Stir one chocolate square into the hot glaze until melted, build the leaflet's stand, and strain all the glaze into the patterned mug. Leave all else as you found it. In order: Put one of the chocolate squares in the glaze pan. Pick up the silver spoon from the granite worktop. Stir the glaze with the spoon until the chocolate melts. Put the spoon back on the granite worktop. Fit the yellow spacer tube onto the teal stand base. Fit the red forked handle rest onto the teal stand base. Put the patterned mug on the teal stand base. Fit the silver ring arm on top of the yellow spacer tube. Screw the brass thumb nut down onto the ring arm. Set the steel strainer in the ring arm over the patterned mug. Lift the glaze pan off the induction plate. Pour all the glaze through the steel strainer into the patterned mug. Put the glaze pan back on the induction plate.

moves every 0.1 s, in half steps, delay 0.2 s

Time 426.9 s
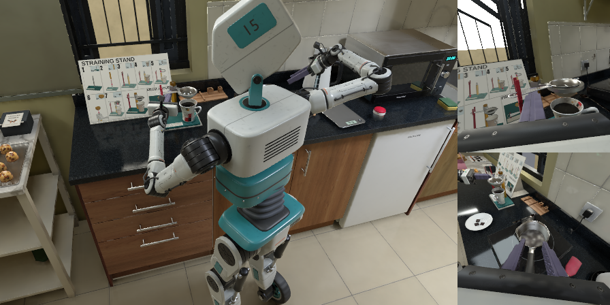C538 R581680636432567530541501591045e647634544 L434692613505498600600500495000e441712475

L502500498492500501500
hold
L498502500
hold
hold
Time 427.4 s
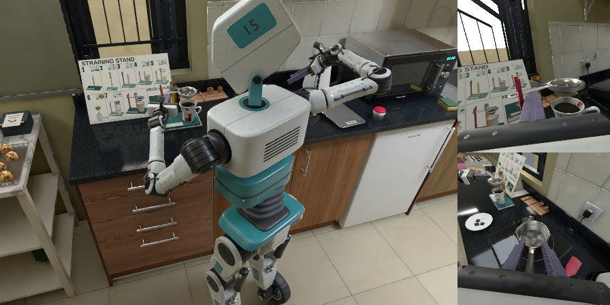C538 R581680636432567530541501591045e647634544 L433692613504500600600500496000e442713474

hold
hold
hold
hold
L500502500
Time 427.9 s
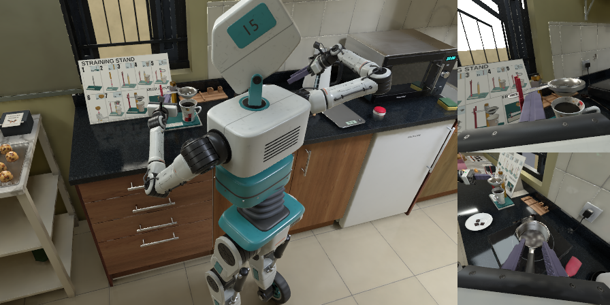C538 R581680636432567530541501591045e647634544 L433692613504500600600500496000e442713474

L500504500
L501508492
L500510484
L497506468
L497502454500500500540
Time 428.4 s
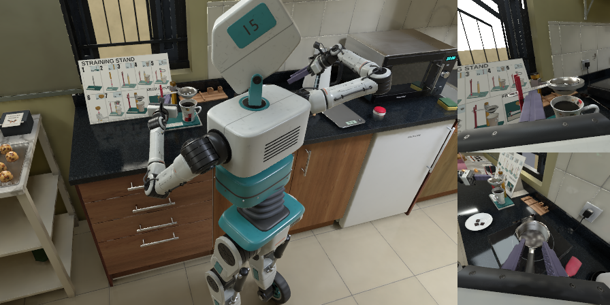C538 R581680636432567530541501591045e647634544 L433693612504500600600500496000e442713474

L500498441498500500540
L498492432500500500540
L497488426500500500540
L489484425500498500528
L498486442
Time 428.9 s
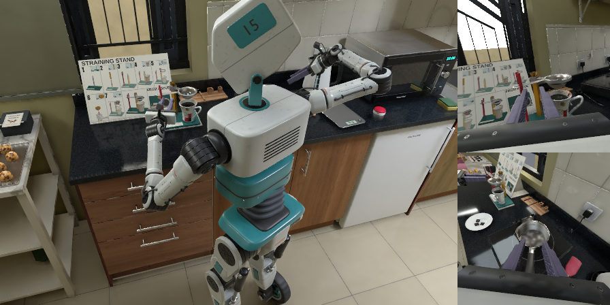C538 R581680637432567530541501591045e647634544 L432692595504500600600501496050e442718458

L499490464
L500494484
L499498496
hold
hold
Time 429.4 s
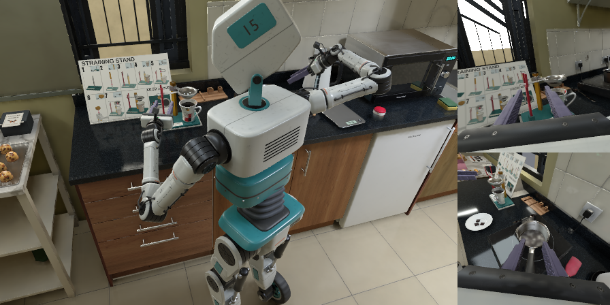C538 R581680636432567530541501591045e647634544 L432690586504501600600500496060e441719450

hold
hold
hold
L498500500
hold
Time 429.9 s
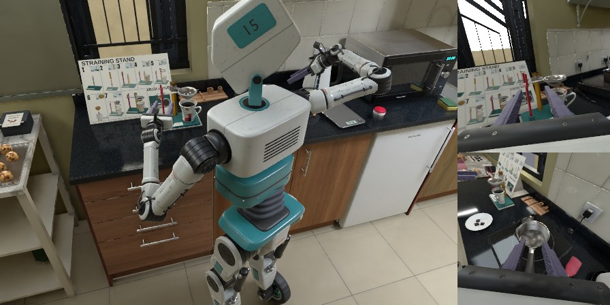C538 R581680636432567530541501591045e647634544 L432690586504501600600500496060e441719450

hold
hold
hold
hold
hold
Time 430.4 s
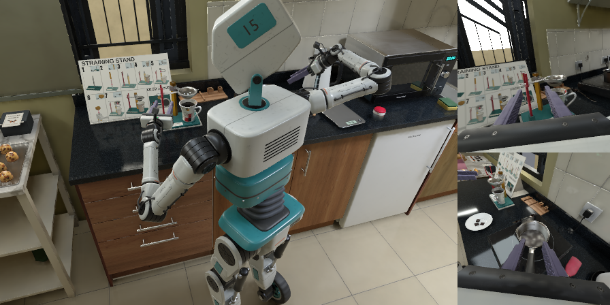C538 R581680636432567530541501591045e647634544 L432690586504501600600500496060e441718450

hold
hold
hold
hold
hold
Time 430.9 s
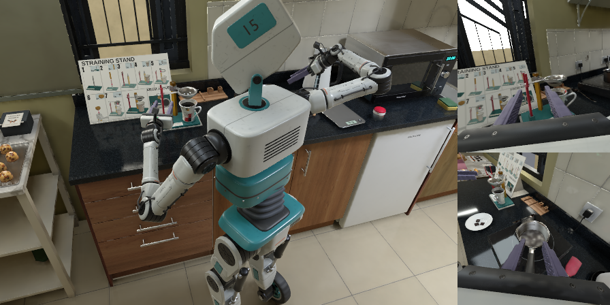C538 R581680636432567530541501591045e647634544 L432690586504501600600500496060e441718450

hold
hold
hold
hold
hold
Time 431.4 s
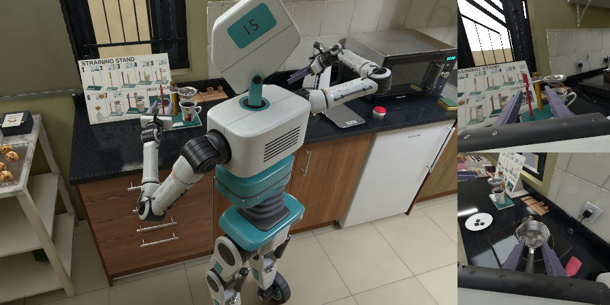C538 R581680636432567530541501591045e647634544 L432690586504501600600500496060e441718450

done
